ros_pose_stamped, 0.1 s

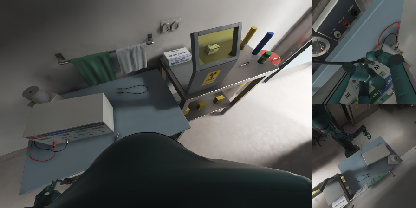R 157 479 94, 65 34 -68, 60 32 73, 22, tips 0 29 105, 12 7 150, -12 7 150. Base. Camera 96 -15 793, 50 -11 -86, -22 -98 0
pose: {position: {x: 0.1569, y: 0.4788, z: 0.0937}, orientation: {x: 0.473, y: 0.786, z: 0.342, w: 0.205}}
gripper: {position: 0.0218}
thumb: {thumb_x: 0.0000, thumb_y: 0.0294, thumb_z: 0.1049}
index: {index_x: 0.0123, index_y: 0.0071, index_z: 0.1504}
middle: {middle_x: -0.0120, middle_y: 0.0069, middle_z: 0.1502}
base: {forward: 0.0000, left: 0.0000, turn_left: 0.000}

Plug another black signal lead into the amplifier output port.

pose: {position: {x: 0.1573, y: 0.4788, z: 0.0936}, orientation: {x: 0.473, y: 0.786, z: 0.342, w: 0.204}}
gripper: {position: 0.0070}
thumb: {thumb_x: 0.0000, thumb_y: 0.0295, thumb_z: 0.1049}
index: {index_x: -0.0053, index_y: -0.0027, index_z: 0.1388}
middle: {middle_x: 0.0053, middle_y: -0.0027, middle_z: 0.1388}
base: {forward: 0.0001, left: 0.0000, turn_left: 0.000}
